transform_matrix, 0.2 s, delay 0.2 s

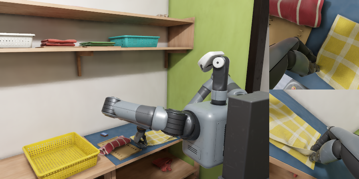R 566 -156 27, 28 2 -96, 95 9 29, 0, tips 15 42 124, 24 52 125, 6 51 126, -13 48 121. L 552 99 25, 1 -62 -78, -39 -72 57, 0, tips 16 -39 124, 24 -51 125, 6 -50 126, -13 -47 121. Base. Camera -531 694 663, 88 -43 -20, -44 -90 -2
right matrix: -0.093 0.954 0.285 0.566 0.996 0.091 0.020 -0.156 -0.006 0.285 -0.958 0.027; gripper: 0.000; thumb: 0.015 0.042 0.124; index: 0.024 0.052 0.125; middle: 0.006 0.051 0.126; ring: -0.013 0.048 0.121
left matrix: 0.920 -0.392 0.013 0.552 -0.300 -0.724 -0.622 0.099 0.253 0.568 -0.783 0.025; gripper: 0.000; thumb: 0.016 -0.039 0.124; index: 0.024 -0.051 0.125; middle: 0.006 -0.050 0.126; ring: -0.013 -0.047 0.121
base: 0.000 0.000 0.000

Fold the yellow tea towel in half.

right matrix: -0.092 0.954 0.285 0.566 0.996 0.090 0.023 -0.157 -0.004 0.286 -0.958 0.027; thumb: 0.019 0.061 0.117; index: 0.023 0.040 0.122; middle: 0.006 0.045 0.123
left matrix: 0.920 -0.392 0.013 0.552 -0.300 -0.724 -0.621 0.098 0.253 0.567 -0.784 0.026; thumb: 0.019 -0.059 0.117; index: 0.023 -0.039 0.120; middle: 0.006 -0.043 0.122
